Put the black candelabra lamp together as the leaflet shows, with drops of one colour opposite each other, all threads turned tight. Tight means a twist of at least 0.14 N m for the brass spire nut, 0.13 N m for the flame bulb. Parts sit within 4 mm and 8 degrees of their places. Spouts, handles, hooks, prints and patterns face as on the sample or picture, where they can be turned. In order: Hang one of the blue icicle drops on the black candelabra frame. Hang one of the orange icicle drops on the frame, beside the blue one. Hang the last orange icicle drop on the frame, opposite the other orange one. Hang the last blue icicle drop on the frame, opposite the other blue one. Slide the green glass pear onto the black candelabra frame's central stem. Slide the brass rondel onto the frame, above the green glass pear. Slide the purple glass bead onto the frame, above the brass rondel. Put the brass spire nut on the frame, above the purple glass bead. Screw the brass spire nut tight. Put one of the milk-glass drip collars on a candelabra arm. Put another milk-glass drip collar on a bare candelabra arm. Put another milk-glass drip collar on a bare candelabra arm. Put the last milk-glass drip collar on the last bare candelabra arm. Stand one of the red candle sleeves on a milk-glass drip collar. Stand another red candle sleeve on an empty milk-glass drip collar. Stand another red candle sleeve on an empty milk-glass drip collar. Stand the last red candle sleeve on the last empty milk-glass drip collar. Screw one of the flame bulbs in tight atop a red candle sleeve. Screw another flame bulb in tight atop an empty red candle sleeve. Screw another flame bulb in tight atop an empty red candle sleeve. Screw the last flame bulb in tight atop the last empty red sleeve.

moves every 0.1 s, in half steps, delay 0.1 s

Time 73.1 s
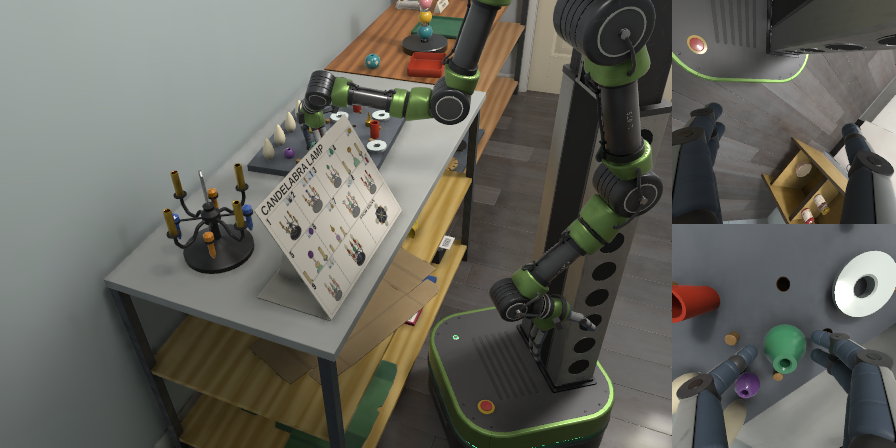C538 R470743647500600500552500415059t500461645i512538646m488537646e564691614 L621799503538592507590461517126t500575645i512426647m488426647e637688507

Rt500505500i500495500m500495500
Rt500505500i500495500m500495500
Rt500505500i500495500m500495500
Rt500505500i500495500m500495500
Rt500501500i500499500m500499500
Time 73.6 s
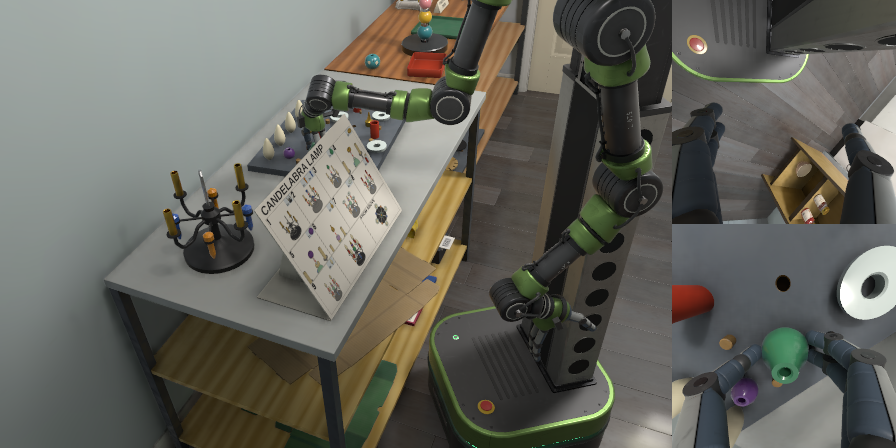C538 R470746647500600500552500415046t500468645i512531647m488531647e564691614 L621799503538592507590461517126t500575645i512426647m488426647e637688507

Rt500505499i500497499m500497499
Rt500509498i500494499m500494499
Rt500510497i500493498m500493498
Rt500510498i500492499m500492499
Ri500491498
hold
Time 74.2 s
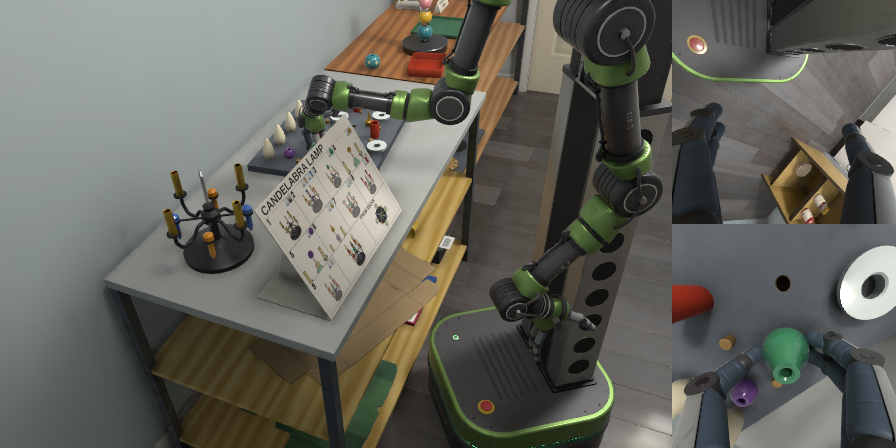C538 R470746647500600500552500415043t500470645i512530646m488530646e564691614 L621799503539592507590461517126t500575645i512426647m488426647e637688507

R502480499m500492498
R502448499
R494414489
R486386475500498500500
